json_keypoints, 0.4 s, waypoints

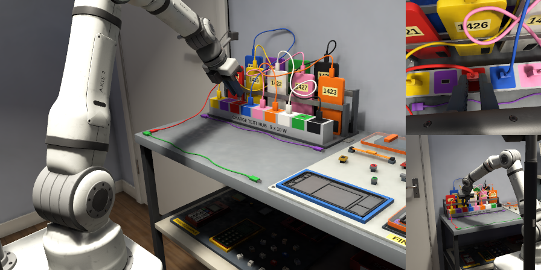R 666 147 880, 56 -5 -82, -8 -100 0, 15. Base. Camera -181 -621 1152, 63 70 -34, 72 -69 -7
{"arm": {"points": [598.3, 153.2, 978.9, 667.5, 164.7, 879.9, 664.7, 129.9, 880.1]}, "base": [0.0, 0.0, 0.000]}

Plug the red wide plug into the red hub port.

{"arm": {"points": [598.6, 153.6, 967.8, 667.1, 157.8, 868.8, 665.5, 137.6, 868.9]}, "base": [0.1, 0.0, 0.000]}
